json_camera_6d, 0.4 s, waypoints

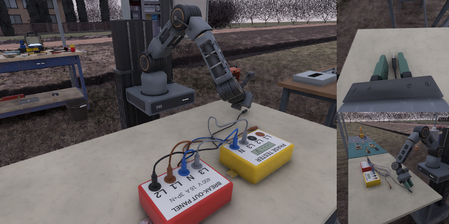R 339 -41 886, 60 22 76, 72 25 -65, 27. Base. Camera 1231, -3 -91 -40
{"arm": {"position": [0.339, -0.041, 0.886], "rotation": [0.338, -0.941, 0.010, 0.721, 0.252, -0.645], "gripper": 0.027}, "base": [0.000, 0.000, 0.000]}

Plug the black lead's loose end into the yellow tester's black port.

{"arm": {"position": [0.339, -0.035, 0.887], "rotation": [0.344, -0.939, -0.003, 0.712, 0.263, -0.651], "gripper": 0.027}, "base": [0.000, 0.000, 0.000]}
